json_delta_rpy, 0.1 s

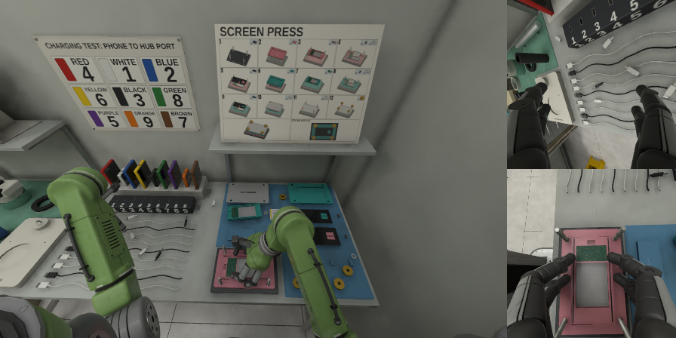R 338 50 53, -1 50 -87, 100 2 0, 46, tips 18 -31 147, 18 31 147, -18 43 147, -18 -42 146. L 417 505 131, 19 47 -86, -26 -82 -51, 126, tips 18 74 147, 18 -74 146, -18 -74 146, -18 74 147. Base. Camera 115 4 650, 74 3 -67, 4 -100 0

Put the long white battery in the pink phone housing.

{"right": {"position": {"x": 2.0, "y": -1.2, "z": 5.7}, "middle": {"middle_x": 0.0, "middle_y": -5.4, "middle_z": 0.0}, "ring": {"ring_x": 0.0, "ring_y": 5.1, "ring_z": 0.1}}}
